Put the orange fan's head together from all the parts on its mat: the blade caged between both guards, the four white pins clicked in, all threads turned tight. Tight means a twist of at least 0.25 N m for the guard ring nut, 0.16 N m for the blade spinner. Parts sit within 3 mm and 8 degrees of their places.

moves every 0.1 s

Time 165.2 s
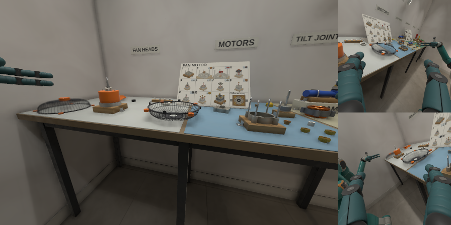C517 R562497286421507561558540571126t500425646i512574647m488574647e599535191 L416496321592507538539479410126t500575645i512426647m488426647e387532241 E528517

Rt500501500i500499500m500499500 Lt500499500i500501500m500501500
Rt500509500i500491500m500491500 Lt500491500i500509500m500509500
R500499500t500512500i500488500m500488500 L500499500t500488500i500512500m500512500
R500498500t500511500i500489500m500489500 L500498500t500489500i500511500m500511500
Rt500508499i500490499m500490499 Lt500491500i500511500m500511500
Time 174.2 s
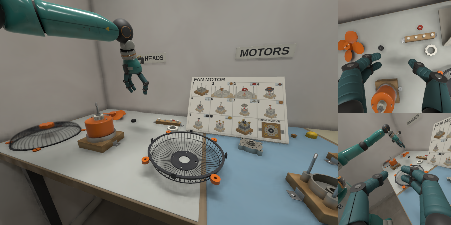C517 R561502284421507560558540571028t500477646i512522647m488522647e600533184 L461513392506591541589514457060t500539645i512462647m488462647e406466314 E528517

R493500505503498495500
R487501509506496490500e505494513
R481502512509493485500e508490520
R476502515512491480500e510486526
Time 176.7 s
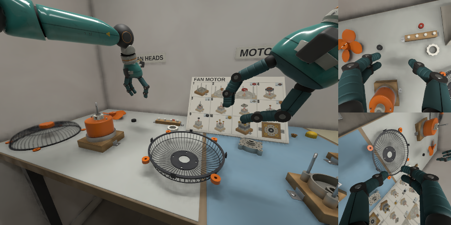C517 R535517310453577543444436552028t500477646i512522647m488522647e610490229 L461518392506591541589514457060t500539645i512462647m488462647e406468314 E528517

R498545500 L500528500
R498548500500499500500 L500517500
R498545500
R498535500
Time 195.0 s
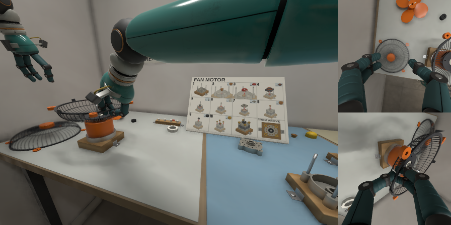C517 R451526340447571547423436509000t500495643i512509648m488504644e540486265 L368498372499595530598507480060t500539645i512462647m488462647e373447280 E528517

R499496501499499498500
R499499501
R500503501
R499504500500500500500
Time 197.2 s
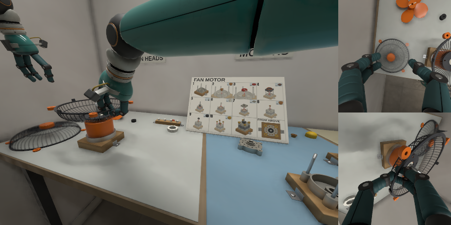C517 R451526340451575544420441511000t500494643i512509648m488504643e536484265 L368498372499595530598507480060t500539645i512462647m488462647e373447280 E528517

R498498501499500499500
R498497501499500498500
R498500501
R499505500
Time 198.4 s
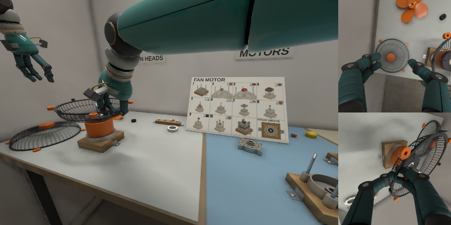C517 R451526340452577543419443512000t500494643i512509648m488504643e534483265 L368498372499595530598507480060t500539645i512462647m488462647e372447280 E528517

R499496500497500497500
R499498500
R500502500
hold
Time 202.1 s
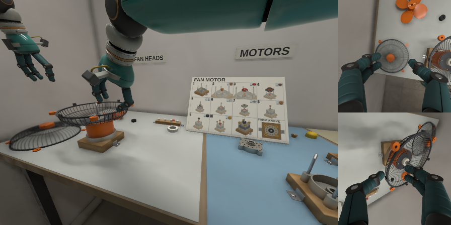C517 R455516336453577542419443514045t500468645i512531647m488530647e541479266 L371497373499595531598507480060t500539645i512462647m488462647e373448281 E528517

R547477472492508498500e550485499 L539494510502500502500
R555489468492510498500e555493494 L550493513503499503500
R558494466492510498500 L554491513503499503500
R560496465491511497500 L554492513503500503500e514507521
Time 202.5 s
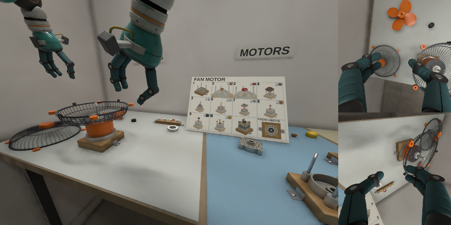C517 R477508324461583540420448530048t500467645i512532647m488532647e564474264 L390494378495594534598512481060t500539645i512462647m488462647e376450286 E528517

R559495465491511497500 L551492513503500502500
R559495465492511497500 L547492512503500502500
R559496464492511497500 L535496509
R559496465492512497500 L523497506501500501500
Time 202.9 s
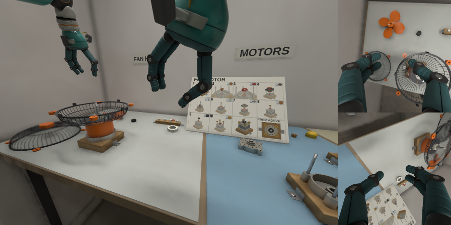C517 R503506309470588536425455548048t500467645i512532647m488532647e584473255 L409491383492593537597515482060t500539645i512462647m488462647e382453295 E528517

R558495465492512497500 L511498502
R558495465493512496500 L503500500
R558495465493512496500e539490463
R559496465493512496500e537489459
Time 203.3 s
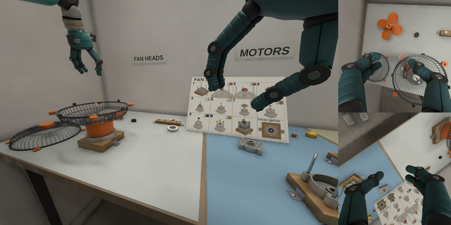C517 R528504294481593532433464565048t500467645i512532647m488532647e602470241 L412491384492592537597516482060t500539645i512462647m488462647e384453297 E528517

R559495465494512496500e535491456
R559496465494513496500e532492453
R558495466495513496500
R558494466495512496500
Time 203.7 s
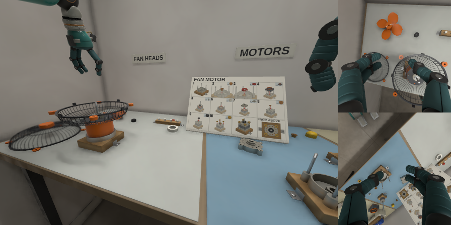C517 R554501280492596528444473578048t500467645i512532647m488532647e616466221 L412491384492592537597516482060t500539645i512462647m488462647e384453297 E528517

R558495465495512496500
R558496465496513496500
R558495465497513495500
R558495466497512495500
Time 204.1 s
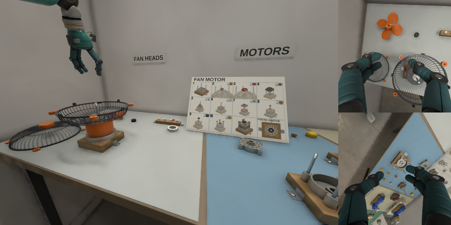C517 R579499265503597523458480589048t500467645i512532647m488532647e623462196 L412491384492592537597516482060t500539645i512462647m488462647e384453297 E528517

R558495466497512495500
R558495466497513495500
R557494466498513494500
R557494466498512494500
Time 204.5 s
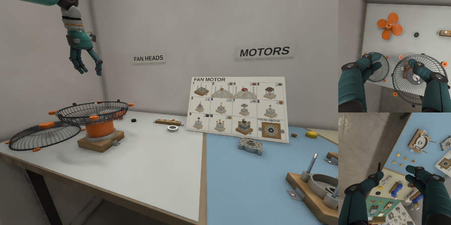C517 R604497250513597518474486596048t500467645i512532647m488532647e621454171 L412491384492592537597516482060t500539645i512462647m488462647e384453297 E528517

R556495466499512494500
R553496468499511495500
R541496476499509496500
R527497484500506497500
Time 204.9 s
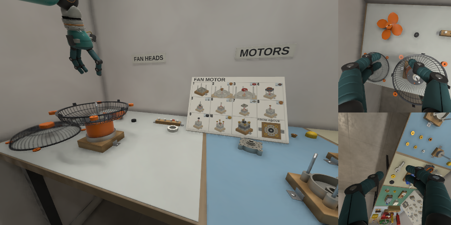C517 R626495238523596514489489599048t500467645i512532647m488532647e614445155 L412491384492592537597516482060t500539645i512462647m488462647e384453297 E528517

R513499492500503498500
hold
hold
R500500501
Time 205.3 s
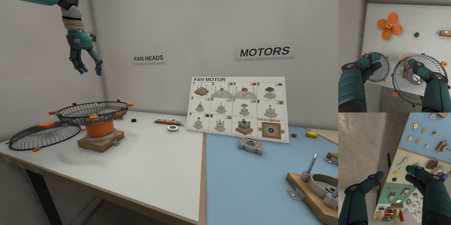C517 R630495235525596513491489599048t500467645i512532647m488532647e612443153 L412491384492592537597516482060t500539645i512462647m488462647e384453297 E528517

R500501501 L500501500
R501509501499500500500e501503503 L501510501499499501500e501508504
R501520502498500501500e498503505 L501522502498499501500e501519507
R501528502e492500506 L501532502498500501500e499525507
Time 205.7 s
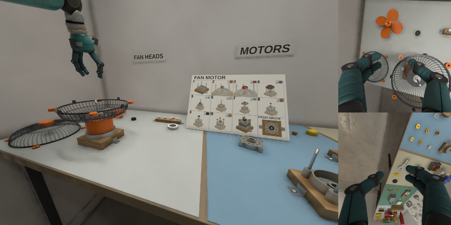C517 R630497236523597511491491599048t500467645i512532647m488532647e613440155 L412494385490593535597517482060t500539645i512462647m488462647e384453299 E528517

R500527501e485495503 L499528501e496523502
R499519499e482495501 L499518499e496518499
R499517498e482499502 L499515498e498516498
R499515499501500500500e482503501 L499513499501500499500e498515497
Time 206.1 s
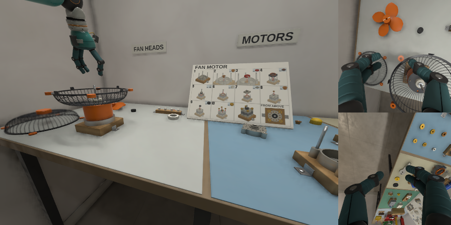C517 R631494237524596511491491599048t500467645i512532647m488532647e607426157 L413490386490593536597517482060t500539645i512462647m488462647e384448300 E528517

R499511499502500499500e483507499 L500509499501500499500e499513496
R499503499e486506497 L499501499501500499500e499507496
R500498499e493502498 L499496499e499501497
L500497499501500500500e499499499
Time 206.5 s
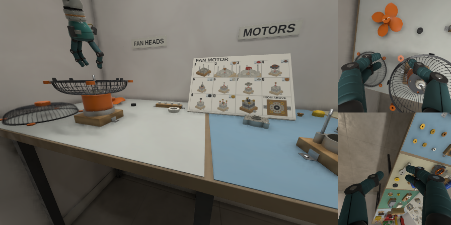C517 R631487238525596513491489599048t500467645i512532647m488532647e601421157 L413483386492592537597516483060t500539645i512462647m488462647e384445300 E528517

hold
hold
hold
B500498502
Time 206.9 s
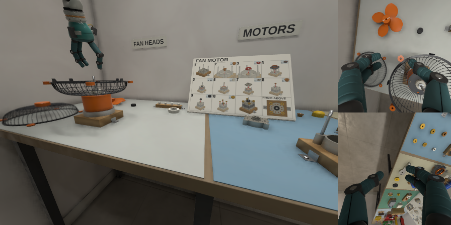C517 R631488238525596513491489599048t500467645i512532647m488532647e602421157 L413484386491592538597516483060t500539645i512462647m488462647e383445299 E528517

B500495507
B501491514
L501500500 B503486520
B504481526
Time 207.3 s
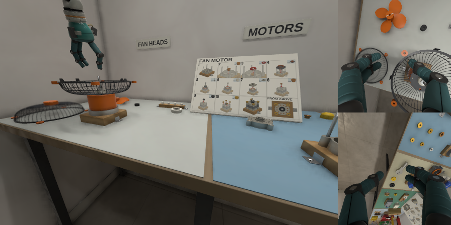C517 R631488238525596513491489599048t500467645i512532647m488532647e601422157 L413484386491592538597516483060t500539645i512462647m488462647e384445301 E528517

B504477532
B504474538
B505471542
B506468546
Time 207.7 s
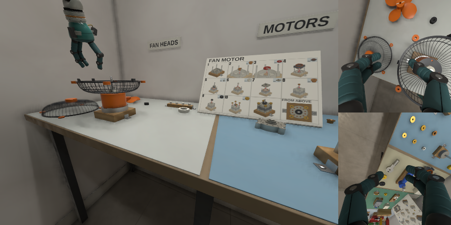C517 R631488238525596513491489599048t500467645i512532647m488532647e600422156 L413484386491592538597516483060t500539645i512462647m488462647e384445302 E528517

B507466549
R501501500 B507464552
B508463554
B508463554
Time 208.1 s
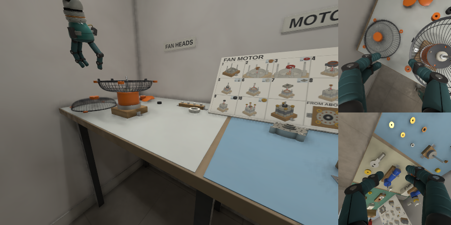C517 R631488238525596513491489599048t500467645i512532647m488532647e599422156 L413484386491592538597516483060t500539645i512462647m488462647e383445302 E528517

B508463554
B507463554
B507464553
B507465550
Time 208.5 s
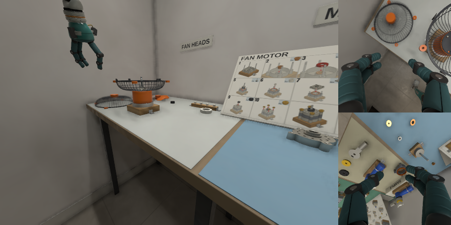C517 R631488238525596513491489599048t500467645i512532647m488532647e599422156 L413484386491592538597516482060t500539645i512462647m488462647e383445302 E528517

B506467547
B505470543
B505473539
B505477534
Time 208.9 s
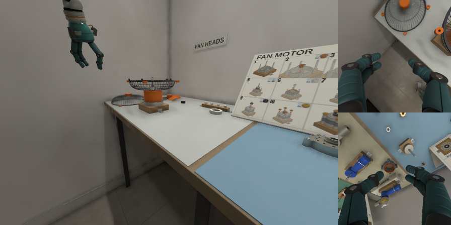C517 R631488238525596513491489599048t500467645i512532647m488532647e600422156 L413484386491592538597516483060t500539645i512462647m488462647e383445301 E528517

B504481528
B502485522
B501489516
B501493509
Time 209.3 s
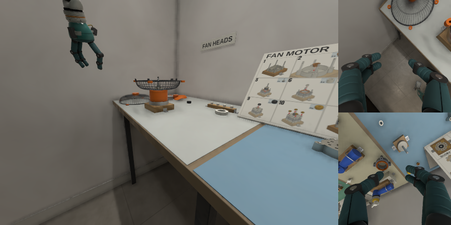C517 R631488238525596513491489599048t500467645i512532647m488532647e601422157 L413484386491592538597516483060t500539645i512462647m488462647e383445300 E528517

hold
hold
hold
hold
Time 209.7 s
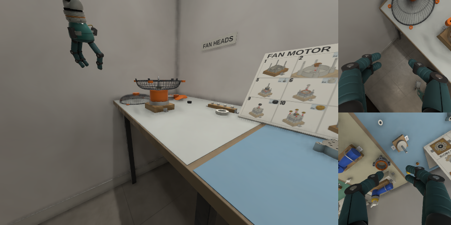C517 R631488238525596513491489599048t500467645i512532647m488532647e602421157 L413484386491592537597516483060t500539645i512462647m488462647e384445299 E528517

hold
hold
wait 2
E497500
E480500
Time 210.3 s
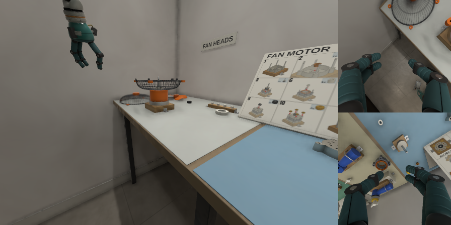C517 R631488238525596513491489599048t500467645i512532647m488532647e602421158 L412484386491592537597516483060t500539645i512462647m488462647e383445299 E528517

E453499
E419499
E389499
E365498
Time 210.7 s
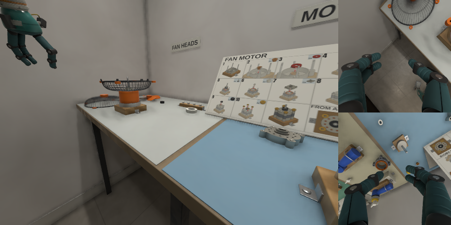C517 R623488274520596519464489593048t500467645i512532647m488532647e618422189 L373484355481592534598516510060t500539645i512462647m488462647e369446264 E512517

E352498
E350498
E360498
E381499
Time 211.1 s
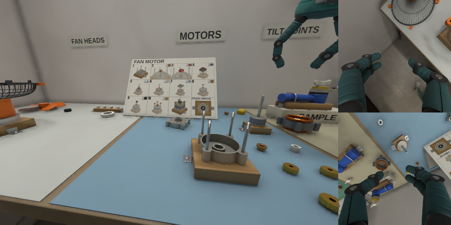C516 R574489338505596527416489554048t500467645i512532647m488532647e619422266 L323485257465592516573516566060t500539645i512462647m488462647e373446180 E476516

E412499
E447499
hold
hold
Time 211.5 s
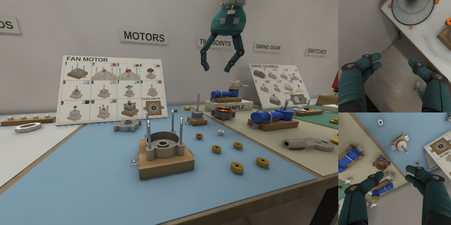C516 R538489355497596528404489526048t500467645i512532647m488532647e603422300 L323485202462592505550516585060t500539645i512462647m488462647e394446145 E459516

hold
hold
hold
hold
R497502512499500500500
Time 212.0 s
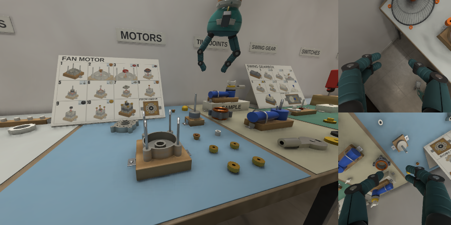C516 R536489356496596527404489525048t500467645i512532647m488532647e602422301 L323485200462592504549516585060t500539645i512462647m488462647e395446144 E458516

R493504527498500500500
R488507543497500500500
R485508554497499499500
R486509554496499500500
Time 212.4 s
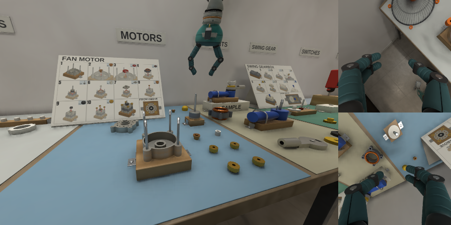C516 R531492375497597523403491525048t500467645i512532647m488532647e597434318 L323485200462592504549516585060t500539645i512462647m488462647e395446144 E458516

R488509549496500500500e475565551
R488507547495501499500e465557543
R486506546494500499500e455543537
R487507545491500498500e447527530
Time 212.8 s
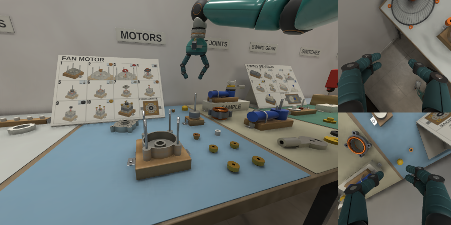C516 R526495395497599512404494526048t500467645i512532647m488532647e583459338 L323484200462592504549516585060t500539645i512462647m488462647e395446144 E458516

R488514541491500498500e446516523
R489527537492499498500e448513517
R492539530494499498500
R495550518497500498500
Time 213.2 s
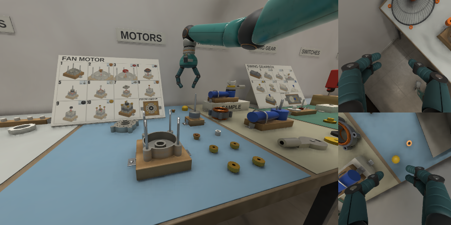C516 R521509408499600499403500526048t500467645i512532647m488532647e560465345 L323485200462592504549516585060t500539645i512462647m488462647e395446144 E458516

R498551508
R501541502501500500500
R501525501
R500511500
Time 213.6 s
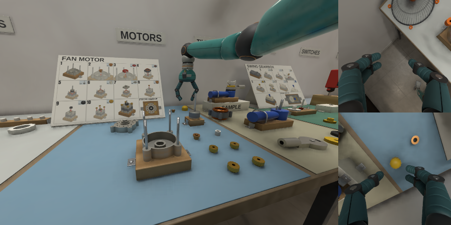C516 R522524409500600499403500526048t500467645i512532647m488532647e559473345 L323485200462592504549516585060t500539645i512462647m488462647e395446144 E458516

hold
hold
hold
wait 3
R498508496
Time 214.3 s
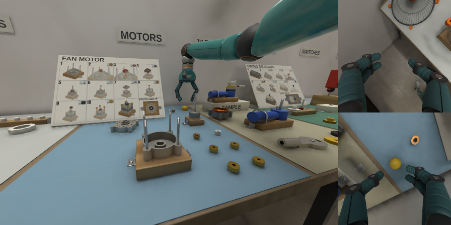C516 R521524409500600500403500526048t500467645i512532647m488532647e560473345 L323485200462592504549516585060t500539645i512462647m488462647e395446144 E458516

R497516493
R497519494
R498518497
R499516499
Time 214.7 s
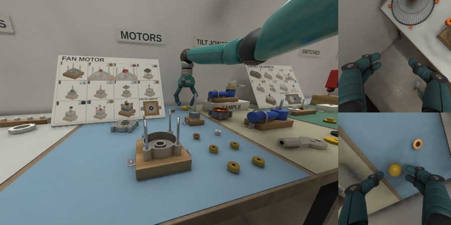C516 R520532407500600500403500526048t500467645i512532647m488532647e562477345 L323485200462592504549516585060t500539645i512462647m488462647e395446144 E458516

R500513500
R500508500
hold
hold
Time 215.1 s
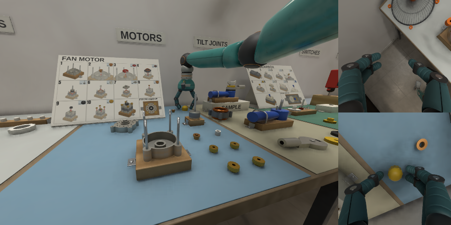C516 R520535407500600500403500526048t500467645i512532647m488532647e562479345 L323485200462592504549516585060t500539645i512462647m488462647e395446144 E458516

hold
Rt500505500i500495500m500495500
hold
Rt500505500i500495500m500495500
Rt500505500i500495500m500495500
Rt500505500i500495500m500495500
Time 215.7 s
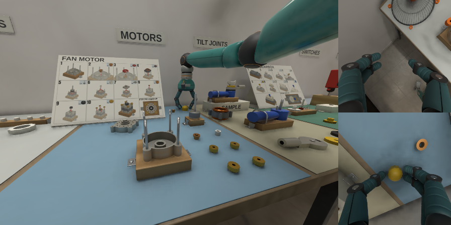C516 R520535407500600500403500526037t500472645i512527647m488526647e562479345 L323485200462592504549516585060t500539645i512462647m488462647e395446144 E458516

Rt500505500i500495500m500495500
Rt500505500i500495500m500495500
Rt500505500i500495500m500495500
Rt500501500i500495500m500498500
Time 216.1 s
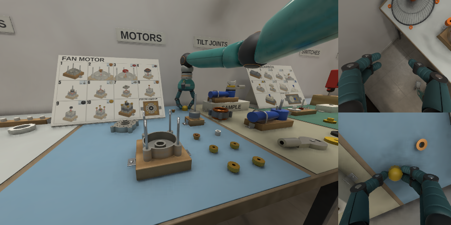C516 R520535407500600500403500526027t500478646i512521647m488522647e562479345 L323485200462592504549516585060t500539645i512462647m488462647e395446144 E458516

Rt500499500i500495500m500500499
Rt500505499i500497499m500496499
Rt500512496i500494497m500492497
Rt500515495i500493497m500490497
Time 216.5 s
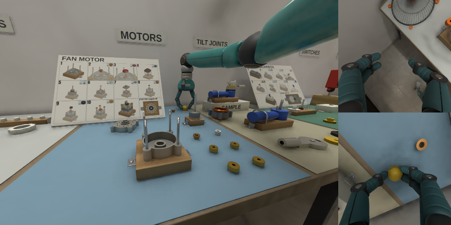C516 R520535407500600500403500526025t500478646i512519647m488521646e562479345 L323485200462592504549516585060t500539645i512462647m488462647e395446144 E458516

Rt500513495
Rt500512496i500492498
Rm500490497
Rt500512496i500491497
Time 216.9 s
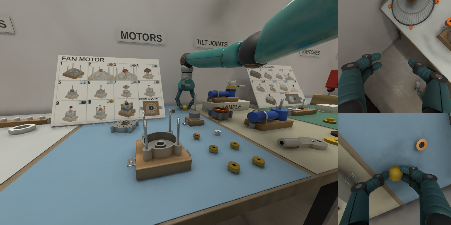C516 R520535407500600500403500526024t500479645i512519646m488521646e562479345 L323485200462592504549516585060t500539645i512462647m488462647e395446144 E458516

hold
Rt500513496m500489497
R500493500t500513495 L505500505t500505500i500495500m500495500
R500482500i500491497 L515500513501501499500
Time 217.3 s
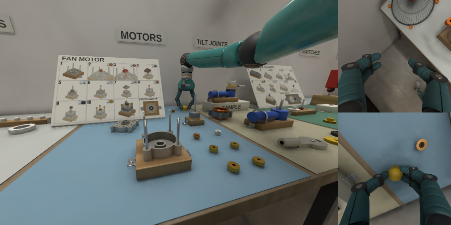C516 R520534406500600500403500526024t500479645i512519646m488521646e562478345 L324485201462592504549516585061t500540645i512462647m488462647e395446144 E458516

R500465500t500514495i500490497m500488497 L527501524502502498500m500495500
R501449500m500488496 L538501535502503497500
R500439498e496471502 L545502542502504496500
R496436493e495470501 L548502544503504496500i500499500
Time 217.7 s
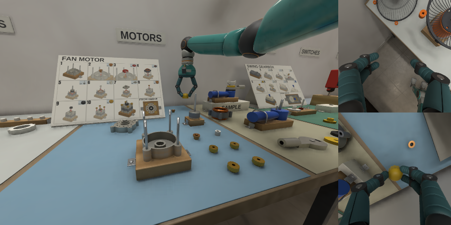C516 R520515406499600500403499526024t500479645i512519646m488521646e561470345 L339485215466594508553512584069t500544645i512458647m488457647e392449146 E458516

R489445481e501477499 L548502544503504496500
R479461464501500501500t500516494i500489496m500487496e514483496 L548502544503505496500
R472478452502500501500m500486496e521489494 L549501545503505496500
R469490444502500501500e518494495 L549501545503504496500
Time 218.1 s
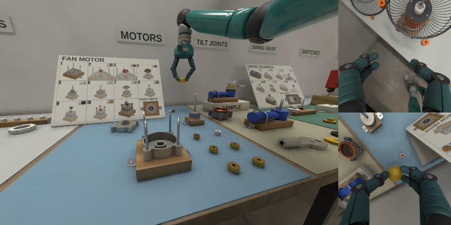C516 R512496393499600502403498526023t500479645i512519646m488521646e566461344 L360486234471595514559506580070t500544645i512457647m488457647e385458157 E458516

R467498442501500501500e510498497 L549502545503504496500e487509540
R466499442501500502500e504494498 L548502545503504496500e491497538
R468496444504500504500e504492498 L549502544503504496500e493496540
R473489446510500508500 L549502544503504496500e495496543
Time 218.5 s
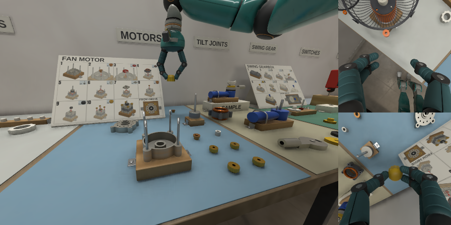C516 R499495368496600507403495525023t500479645i512519646m488521647e569459343 L381487254477595520564500577070t500544645i512457647m488457647e380460175 E458516

R480485455514500510500 L549502544504505496500e498498547
R488485469514500510500 L549501545504505496500e501495547
R494491483509500507500 L549503545503504496500e504497550
R498495494 L548501545504504497500e508499552
